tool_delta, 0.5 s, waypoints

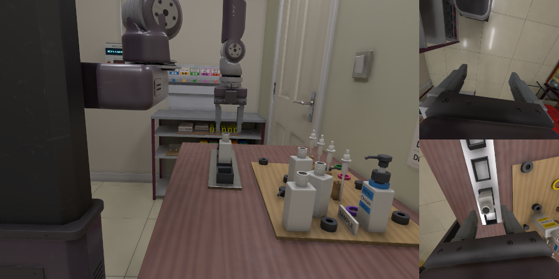R 64 162 782, 0 100 1, 100 0 -2, 54. L -568 38 991, 0 100 0, -100 0 -1, 94. Base. Camera 310, 1 25 97, 100 -4 0

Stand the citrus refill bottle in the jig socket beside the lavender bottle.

R465551471501499494500 L500499500 B500500500
